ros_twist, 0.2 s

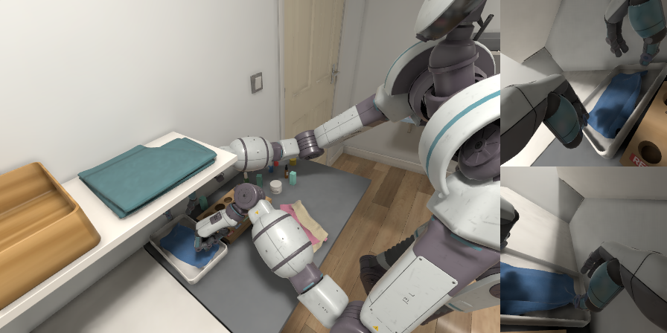R 863 62 111, 23 24 -94, 65 69 34, 54, tips 21 21 153, 30 95 154, 6 95 155. L 697 168 74, 20 16 -97, -76 -59 -26, 0, tips 30 -54 100, 26 -60 154, 8 -54 93. Base. Camera 358 603 755, 27 -78 -57, -96 -27 -9

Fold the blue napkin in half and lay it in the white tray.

right_twist: {linear: {x: 0.000, y: 0.000, z: 0.000}, angular: {x: 0.00, y: 0.00, z: 0.00}}
right_gripper: {position: 0.054}
right_thumb: {thumb_x: 0.000, thumb_y: 0.000, thumb_z: 0.000}
right_index: {index_x: 0.000, index_y: 0.000, index_z: 0.000}
right_middle: {middle_x: 0.000, middle_y: 0.000, middle_z: 0.000}
left_twist: {linear: {x: 0.018, y: 0.014, z: 0.013}, angular: {x: 0.00, y: 0.00, z: 0.00}}
left_gripper: {position: 0.000}
left_thumb: {thumb_x: 0.000, thumb_y: 0.000, thumb_z: 0.000}
left_index: {index_x: 0.000, index_y: 0.000, index_z: 0.000}
left_middle: {middle_x: 0.000, middle_y: 0.000, middle_z: 0.000}
cmd_vel: {linear: {x: 0.000, y: 0.000}, angular: {z: 0.00}}
